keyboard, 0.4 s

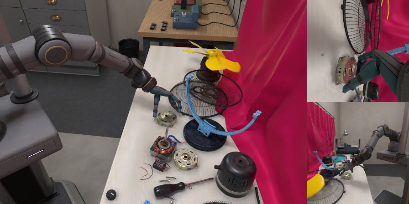R 54 606 689, 17 82 -55, 95 1 30, 81, tips 12 -10 103, 18 89 104, 3 90 105. Camera 642, 0 63 78, 100 0 0

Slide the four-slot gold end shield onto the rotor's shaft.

> f12
